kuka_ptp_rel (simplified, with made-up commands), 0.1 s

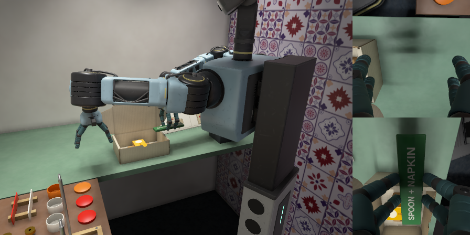R joints 96 21 -107 103 93 -75 -79, 411 -27 125, -1 -1 -100, -94 35 1, 30, tips 19 -23 130, 19 23 130, -19 23 130, -19 -23 131. L joints 99 53 -112 88 96 -75 -80, 522 305 126, 1 0 -100, 40 92 0, 112, tips 19 66 131, 19 -66 132, -19 -66 131, -19 67 131. Torso joints 717. Base. Camera -352 768 607, 62 -69 -37, -74 -67 1

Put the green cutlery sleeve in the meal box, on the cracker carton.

R: PTP_REL {A1 -0.97, A2 -4.39, A3 0.65, A4 -6.35, A5 0.89, A6 -0.49, A7 -1.25}
R: GRIP(14.8)
L: PTP_REL {A1 0.05, A2 0.03, A3 0.01, A4 0.06, A5 0.00, A6 -0.04, A7 0.02}
L: GRIP(111.3)
